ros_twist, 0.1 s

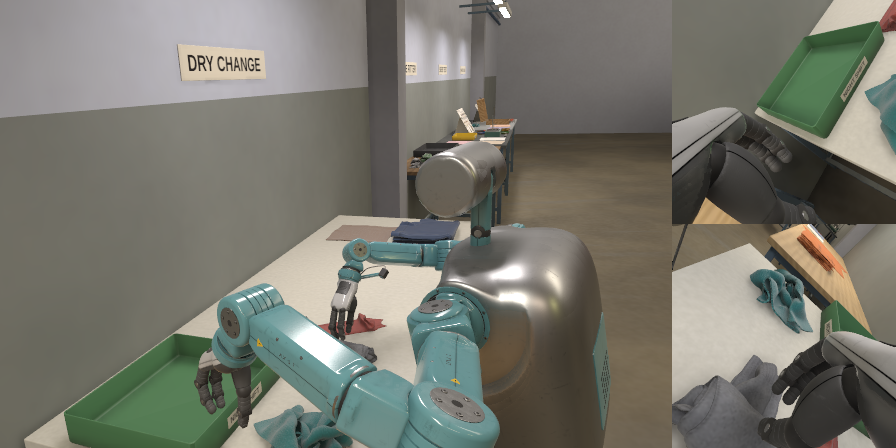R 492 -144 886, 1 3 -100, -3 100 3, 27, tips 15 26 124, 21 68 126, 4 67 126. L 348 450 1060, -1 0 -100, -98 21 1, 50, tips 15 -15 125, 21 -79 125, 4 -79 125. Base. Camera -170 957 1539, 50 -82 -26, -86 -51 -5

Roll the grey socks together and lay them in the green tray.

right_twist: {linear: {x: 0.005, y: -0.092, z: 0.004}, angular: {x: 0.48, y: 0.00, z: -0.09}}
right_gripper: {position: 0.027}
right_thumb: {thumb_x: 0.000, thumb_y: 0.000, thumb_z: 0.000}
right_index: {index_x: 0.000, index_y: 0.000, index_z: 0.000}
right_middle: {middle_x: 0.000, middle_y: 0.000, middle_z: 0.000}
left_twist: {linear: {x: 0.000, y: 0.000, z: 0.000}, angular: {x: 0.00, y: 0.00, z: 0.00}}
left_gripper: {position: 0.050}
left_thumb: {thumb_x: 0.000, thumb_y: 0.000, thumb_z: 0.000}
left_index: {index_x: 0.000, index_y: 0.000, index_z: 0.000}
left_middle: {middle_x: 0.000, middle_y: 0.000, middle_z: 0.000}
cmd_vel: {linear: {x: 0.000, y: 0.000}, angular: {z: 0.00}}
